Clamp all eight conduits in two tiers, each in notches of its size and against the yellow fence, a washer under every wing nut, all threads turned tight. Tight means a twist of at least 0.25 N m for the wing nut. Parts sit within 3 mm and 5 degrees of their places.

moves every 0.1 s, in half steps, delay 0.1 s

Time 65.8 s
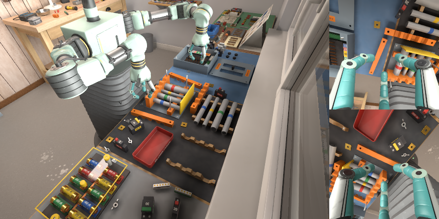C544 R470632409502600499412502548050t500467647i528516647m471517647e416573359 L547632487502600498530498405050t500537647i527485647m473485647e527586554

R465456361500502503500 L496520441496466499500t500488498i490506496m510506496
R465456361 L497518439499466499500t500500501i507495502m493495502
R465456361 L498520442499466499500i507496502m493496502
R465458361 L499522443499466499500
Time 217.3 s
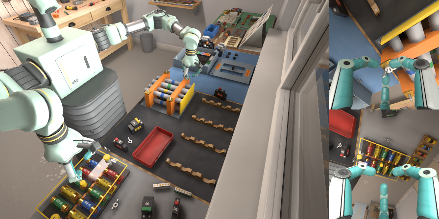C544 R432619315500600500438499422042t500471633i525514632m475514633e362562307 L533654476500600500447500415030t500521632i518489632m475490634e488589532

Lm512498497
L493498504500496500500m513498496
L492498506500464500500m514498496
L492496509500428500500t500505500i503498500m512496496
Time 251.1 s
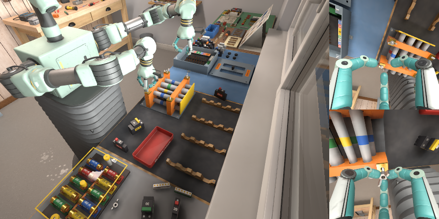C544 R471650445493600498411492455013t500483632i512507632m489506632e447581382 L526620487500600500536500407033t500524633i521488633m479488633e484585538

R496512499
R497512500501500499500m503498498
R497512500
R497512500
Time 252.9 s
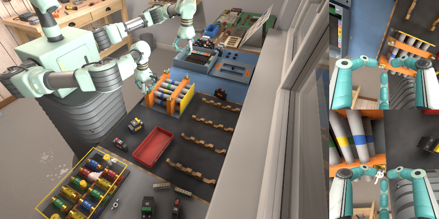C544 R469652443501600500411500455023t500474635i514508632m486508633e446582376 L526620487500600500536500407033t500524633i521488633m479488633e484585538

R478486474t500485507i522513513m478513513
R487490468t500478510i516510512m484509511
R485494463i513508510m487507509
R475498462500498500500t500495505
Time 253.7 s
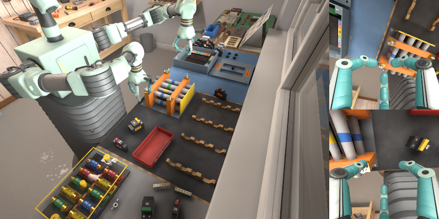C544 R461651435500600500412500452079t500449647i540523647m460523646e443580367 L526620486500600500536500407033t500524633i521488633m479488633e484585538

R494498558501476501500t500507499
R529498556500476500500
R557500524500476500500
R568500487500476500500t500497500
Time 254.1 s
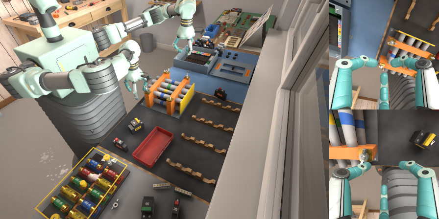C544 R460650442500600500418500443072t500460646i540523647m460523646e445580375 L526619487500600500536500407033t500524633i521488633m479488633e484585538

R551500450500478500500t500495501
R526498427501478499500t500494501
R486498428501480499500t500496501
R454498450500480500500
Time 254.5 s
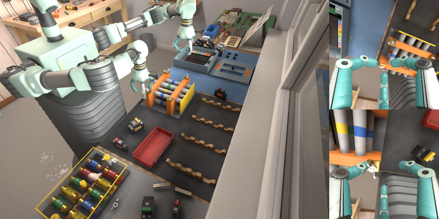C544 R467651436500600500426500433077t500452647i540523647m460523646e444579369 L526620487500600500536500407033t500524633i521488633m479488633e484585538

R440498490500480500500
R445498525499478501500t500504500e506506517
R473498554500476500500t500506500
R505498566500474500500
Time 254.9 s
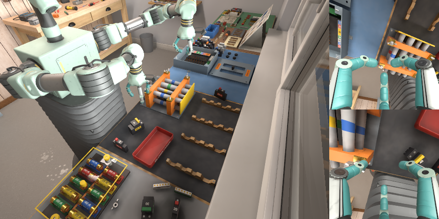C544 R461651433500600500433500426077t500453647i540523647m460523646e443579368 L526620486500600500536500407033t500524633i521488633m479488633e484585538

R545498543500476500500
R567500512500476500500
R566500469500478500500t500496500
R546500441500478500500t500496500
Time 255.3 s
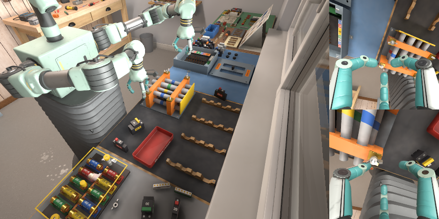C544 R466651440500600500443499418074t500457647i540523647m460523646e445579374 L526620487500600500536500407033t500524633i521488633m479488633e484585538

R507498429501480499500t500496500
R472496437501480499500
R447496468500480500500
R441498504500478500500t500504499
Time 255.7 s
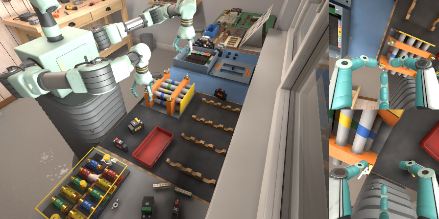C544 R469651431500600500453500412080t500448647i540523647m460523646e442578366 L526620486500600500536500407033t500524633i521488633m479488633e484585538

R455498540499476501500t500506499
R479498565499474501500t500504499
R522498558500476500500t500501500
R556500537500476500500
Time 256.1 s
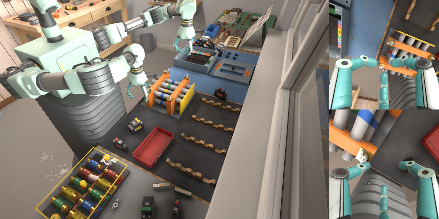C544 R463651435500600500463500407073t500458645i540523647m460523646e444577371 L526619486500600500536500407033t500524633i521488633m479488633e484585538

R568500496500478500500t500496501
R563500461500478500500t500495501
R530498437501478499500t500495501
R494498431501480499500
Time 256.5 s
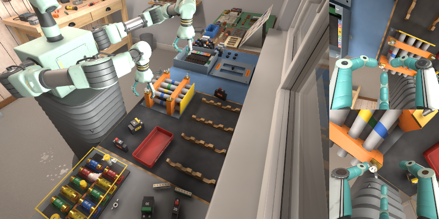C544 R473651436499600500475499403077t500453646i540523647m460523646e444577372 L526620487500600500536500407033t500524633i521488633m479488633e484585538

R460498453500480500500
R442498483500480500500t500504500
R444498524499478501500t500506500
R456498555500474503500t500505500
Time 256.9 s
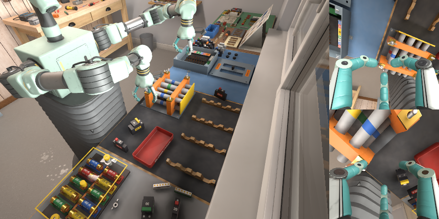C544 R470651429500600500484500401077t500453647i540523647m460523646e442576366 L526620486500600500536500407033t500524633i521488633m479488633e484585538

R500496564500474500500
R539498554500476500500
R564498523500478500500t500496500
R572500486500478500500t500495500
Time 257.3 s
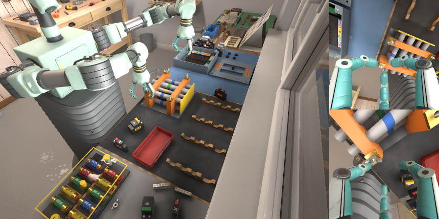C544 R469651437500600500497500400073t500458646i540523647m460523646e444576375 L525619487500600500536500407033t500524633i521488633m479488633e484585538

R547498454500478500500t500495500
R517498436501480499500
R490496444500480497500
R479494458499480499500
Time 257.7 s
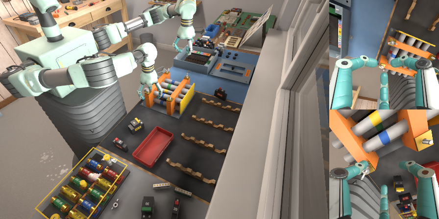C544 R477652432499600500509500400080t500449647i540523647m460523646e443576371 L526620487500600500536500407033t500524633i521488633m479488633e484585538

R480488475t500506500
R483480486t500507500
R494466492500494500500
R500458497
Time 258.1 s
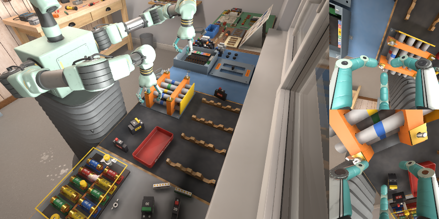C544 R475650428500600499516499401076t500454647i540523647m460523646e442573368 L526620486500600500536500407033t500524633i521488633m479488633e484585538

R501462499
Re500498503
Rt500499500
hold
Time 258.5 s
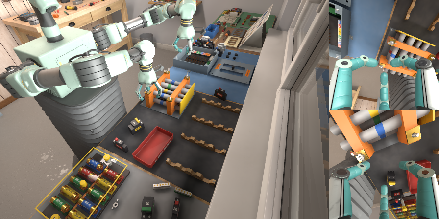C544 R476645428500600500517500401075t500455647i540523647m460523646e442571368 L526620486500600500536500407033t500524633i521488633m479488633e484585538

hold
hold
R489498517t500504497i496498498m503498498
R482500533t500509492i490494489m510494489
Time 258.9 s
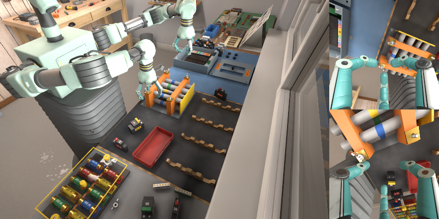C544 R476645428500600500517500401074t500455646i540523646m461522646e442572368 L526620486500600500536500407033t500524633i521488633m479488633e484585538

R475502551t500512488i490494489m512493487
R473502557t500512489i490494489m510494489
R473504560t500509493i491495494m509495495
R474506556i491495497m509495498
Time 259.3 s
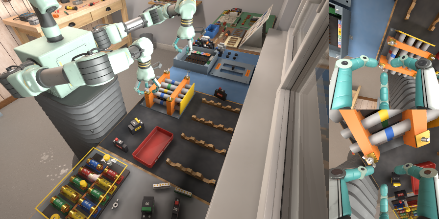C544 R472646436500600500517500401044t500470633i526515634m474515633e443572374 L526620487500600500536500407033t500524633i521488633m479488633e484585538

R478508546i494497499m505497500
R484510534t500502500i495497500m504498500
R489512520t500505500
R493514510t500500499i495497498m504498498
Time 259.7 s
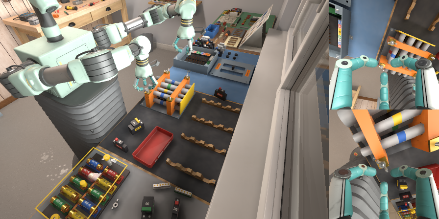C544 R470647443500600500517500401032t500474633i520511633m480511633e444573379 L526620486500600500536500407033t500524633i521488633m479488633e484585538

R496510501t500504497i490494494m510494494
Rt500501499i498499499m502499499
Rt500507498i494497497m506496497
Rt500502502i506503503m495503503
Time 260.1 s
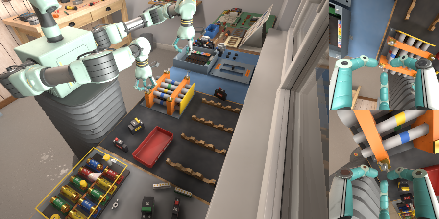C544 R470649443500600500517500401021t500477631i514508630m486508630e445574379 L526620486500600500536500407033t500524633i521488633m479488633e484585538

hold
hold
R497510500
R497522500500502500500
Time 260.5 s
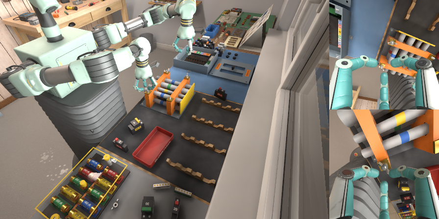C544 R470649443500600500517500401027t500479633i519510632m482510632e445575379 L526620486500600500536500407033t500524633i521488633m479488633e484585538

R497530500500510500500
R496530501500522500500
R494520503500548500500
R493510504500576500500
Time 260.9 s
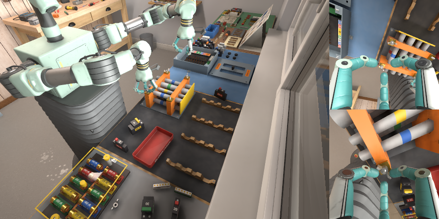C544 R470654443500600500508500400027t500479633i519511632m482510632e446578379 L526620486500600500536500407033t500524633i521488633m479488633e484585538

R493502507500596500500
R493498510500606500500
R496498510499610499500
R499498510499612499500i498501500
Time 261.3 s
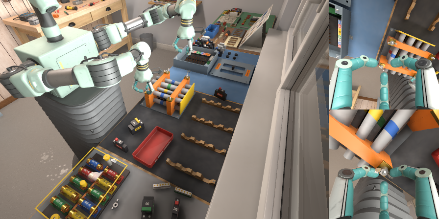C544 R469654445499600500457500410028t500479633i521511633m482511632e446580380 L526620486500600500536500407033t500524633i521488633m479488633e484585538

R500498508499612499500e504526504
R500498508500612500500
R502498507500614500500t500499500i497501500
R504498507500614500500i496501499
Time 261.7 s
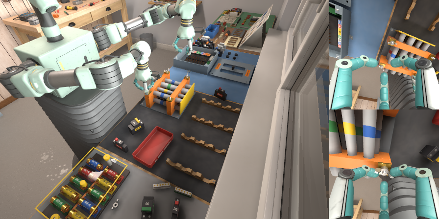C544 R469654446500600500414500449028t500479633i522510633m482511632e447584381 L526620487500600500536500407033t500524633i521488633m479488633e484585538

R506498506500614500500i495501499
R506498503500608500500i494501499
R504498501500582500500
Ri492502498
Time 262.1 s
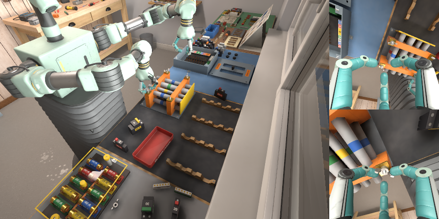C544 R470654448500600500400500502029t500479632i524510634m482511632e447586382 L526620487500600500536500407033t500524633i521488633m479488633e484585538

hold
Ri489502497
hold
Rt500498500i488502496
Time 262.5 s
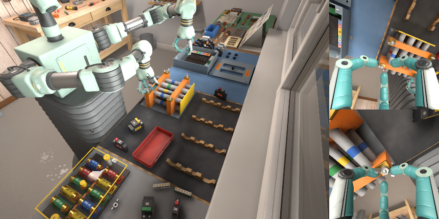C544 R471654448499600500401499510030t500479632i524509634m482511632e447587382 L526620487500600500536500407033t500524633i521488633m479488633e484585538

R496498499500500500500i487502496
Ri486502496
Rt500498501i485502496
Ri485503495
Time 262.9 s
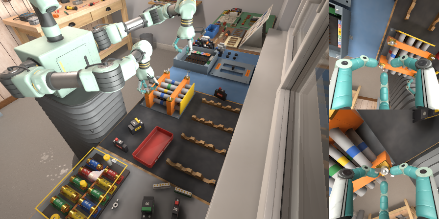C544 R471654448499600500400499509030t500478632i524509634m482511632e447587382 L526620486500600500536500407033t500524633i521488633m479488633e484585538

Ri484503495
R497498497501482499500
R493498496501446499500i483503494
R491494494501414499500t500496501i485505494m497502501
R489488495501402499500t500495501i486505494
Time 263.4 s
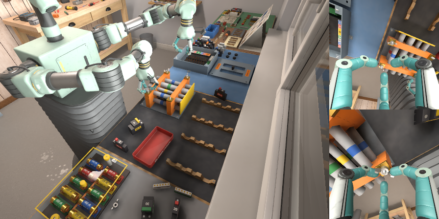C544 R470655447499600500400499495028t500478632i520511633m482511632e447585382 L526620486500600500536500407033t500524633i521488633m479488633e484585538

R491476497500412500500i490504494
R492462500500436500500t500499500i492503495
R491442494500462500500t500496499i501503497m495503499
R493422485501484501500i506502499m495503499
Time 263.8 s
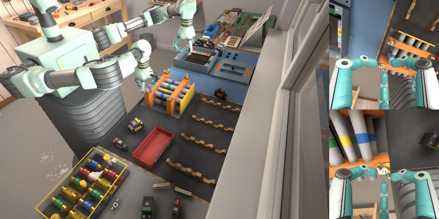C544 R470651447500600500412499453031t500474633i510517629m479512633e446580381 L526620486500600500536500407033t500524633i521488633m479488633e484585538

R491426452500502503500i513499504m496502500
R487452413500514506500i511499504
R482484377500522506500i509497503
R479506358500528508500i505498502
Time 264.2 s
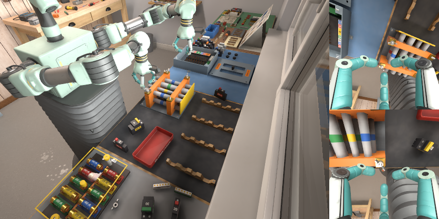C544 R468642439498600500412498452042t500470632i522517631m474515633e443574372 L526620487500600500536500407033t500524633i521488633m479488633e484585538

R477514350500530508500e461520371
R477516350500530508500e454520375
R477516350499530507500e447520379
R476518349499530507500
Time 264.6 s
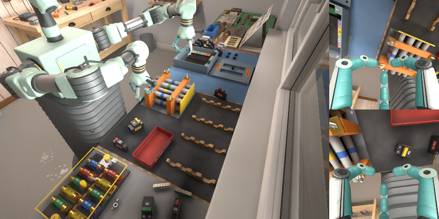C544 R466644417494600501406495466044t500470632i525515633m474515633e436576351 L526620486500600500536500407033t500524633i521488633m479488633e484585538

R476518349499530507500
R476518349499528507500
R476518349499528510500
R476518349499530510500
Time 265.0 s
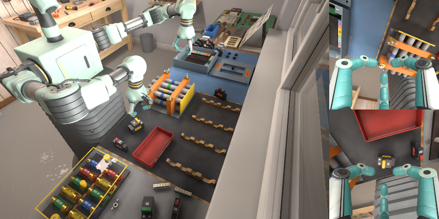C544 R463647393491600502402491482044t500470632i526515633m474515633e426579334 L526620486500600500536500407033t500524633i521488633m479488633e484585538

R476516349499532510500
R477516348499532507500
R477516348499532507500
R477518348499534507500
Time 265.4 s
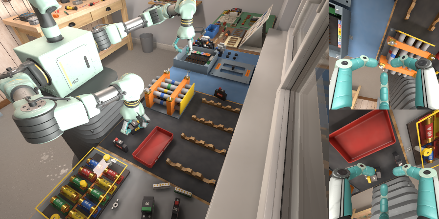C544 R459650370486599503401486498044t500470632i526515633m474515633e413580321 L526620486500600500536500407033t500524633i521488633m479488633e484585538

R477518348499534510500
R477518350499534510500
R476518349499534510500
R476516349497534509500
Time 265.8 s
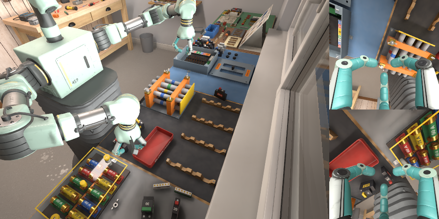C544 R457653347482598506403481516044t500470632i526515633m474515633e403582314 L526620486500600500536500407033t500524633i521488633m479488633e484585538

R477518348499534507500
R477518348499532507500
R477526350499532507500
R478536356499532510500
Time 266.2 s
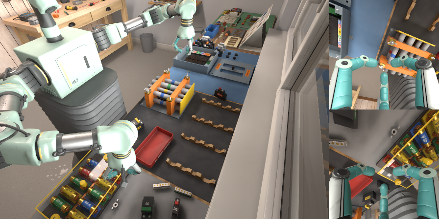C544 R454656324479597509408477533044t500470632i526515633m474515633e397584310 L526620486500600500536500407033t500524633i521488633m479488633e484585538

R478556382499530507500
R482580424
R485582463499510501500
R488562489
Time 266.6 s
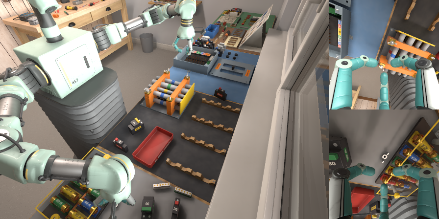C544 R451665307477596513415474546044t500470632i526515633m474515633e397591309 L526620486500600500536500407033t500524633i521488633m479488633e484585538

R494534497
hold
hold
hold
